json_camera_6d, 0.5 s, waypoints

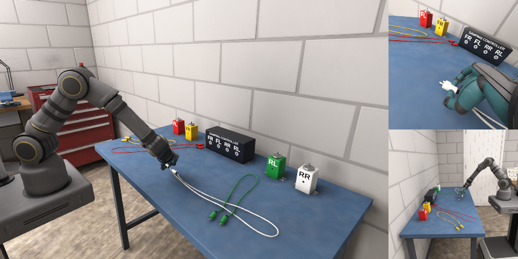R -113 163 957, -28 76 59, 69 -27 67, 3, tips 15 28 90, 15 49 91, 6 38 53. Base. Camera 526, -2 -94 -34
{"arm": {"position": [-0.113, 0.163, 0.957], "rotation": [-0.665, -0.598, 0.448, 0.692, -0.266, 0.672], "gripper": 0.003, "thumb": [0.015, 0.028, 0.090], "index": [0.015, 0.049, 0.091], "middle": [0.006, 0.038, 0.053]}, "base": [0.000, 0.000, 0.000]}

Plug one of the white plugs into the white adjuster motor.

{"arm": {"position": [-0.114, 0.142, 0.949], "rotation": [-0.664, -0.600, 0.447, 0.691, -0.265, 0.672], "gripper": 0.000, "thumb": [0.015, 0.034, 0.087], "index": [0.016, 0.042, 0.088], "middle": [0.006, 0.037, 0.054]}, "base": [0.000, 0.000, 0.000]}
